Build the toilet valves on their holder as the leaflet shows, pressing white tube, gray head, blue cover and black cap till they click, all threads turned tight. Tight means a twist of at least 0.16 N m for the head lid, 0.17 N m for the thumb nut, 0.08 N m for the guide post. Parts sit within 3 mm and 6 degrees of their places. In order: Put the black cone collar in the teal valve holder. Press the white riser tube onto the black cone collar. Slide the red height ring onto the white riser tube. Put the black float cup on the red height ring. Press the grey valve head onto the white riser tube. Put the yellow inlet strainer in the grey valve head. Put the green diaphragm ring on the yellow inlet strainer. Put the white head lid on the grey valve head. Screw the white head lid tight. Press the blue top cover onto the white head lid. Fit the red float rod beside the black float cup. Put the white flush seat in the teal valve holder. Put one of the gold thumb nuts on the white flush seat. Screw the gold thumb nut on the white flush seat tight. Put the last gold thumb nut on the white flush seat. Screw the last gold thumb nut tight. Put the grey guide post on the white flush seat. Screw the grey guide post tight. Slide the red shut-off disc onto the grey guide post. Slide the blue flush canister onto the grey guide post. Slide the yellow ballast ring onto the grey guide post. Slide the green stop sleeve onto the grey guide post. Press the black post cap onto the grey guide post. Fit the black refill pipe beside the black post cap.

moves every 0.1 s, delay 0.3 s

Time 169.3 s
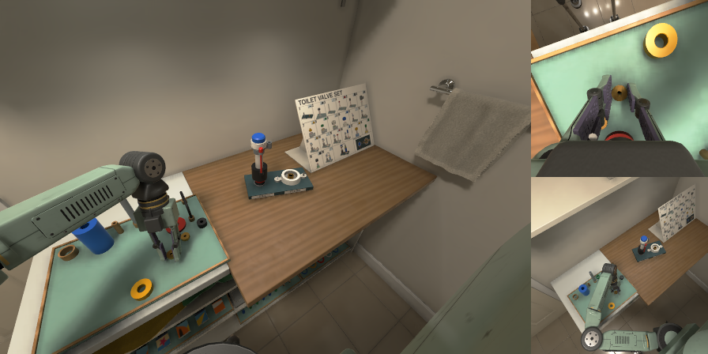C540 R433629323507595470403499477024e400563256

R516474513501505500500
R528474520502509500500
R538476524502513499500
R545478524503517499500
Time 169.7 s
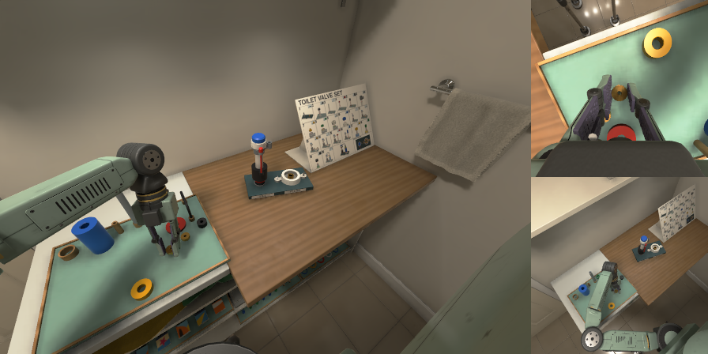C540 R435622325506595471402500480024e402559258

R549480522503519499500
R551481519503520499500
R550482516503521499500
R550482515503522500500
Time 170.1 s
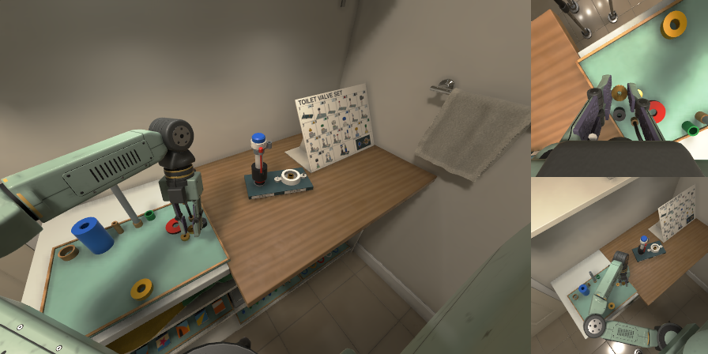C540 R453612335500596473400501503024e407554273

R551481516502524500500
R549482517501524500500
R549482519501525500500
R548482521501526501500
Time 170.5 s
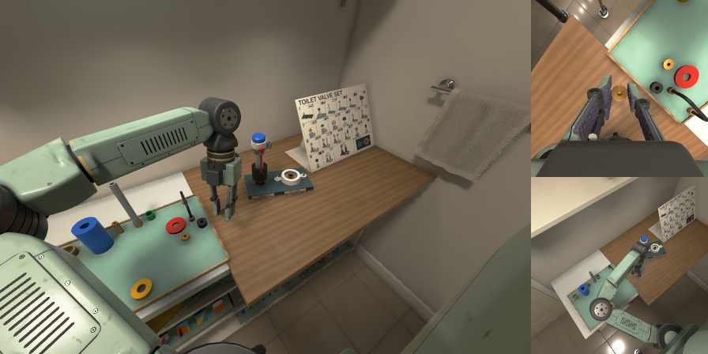C540 R474604341492597478406500534024e417550290

R547481525501526501500
R544481530500527502500
R539482536500526502500
R531482541500524502500
